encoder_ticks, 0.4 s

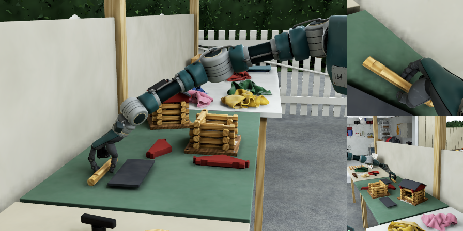R joints 73 36 -103 42 63 -38 58, 723 -385 19, 0 0 -100, 87 -50 0, 33, tips 15 23 124, 23 71 126, 6 71 125, -10 40 66, -22 39 60. Torso joints 740. Base. Camera 929 990 524, -30 -92 -23, -95 31 -1
2878,2462,878,2528,2768,1616,2710,33,15,23,124,23,71,126,6,71,125,-10,40,66,-22,39,60,740,0,0,2048

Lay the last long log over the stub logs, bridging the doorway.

2878,2462,878,2528,2767,1616,2711,24,15,27,124,24,65,125,6,67,125,-10,40,66,-21,39,60,740,0,0,2048
